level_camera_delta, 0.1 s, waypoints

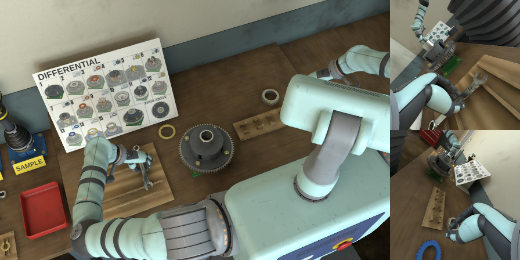R 382 1047 788, -2 100 0, -99 -2 15, 0, tips 13 30 105, 14 48 105, 5 37 63. L -191 1149 553, 7 100 0, -93 7 -35, 10, tips 13 -28 104, 17 -50 105, 3 -51 105. Base. Camera 1180, -1 85 52, 100 1 0

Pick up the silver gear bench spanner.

R500500500t500500500i500499500m500500500 L501495500500499500490t500494498i500506498m501501500 B500500500
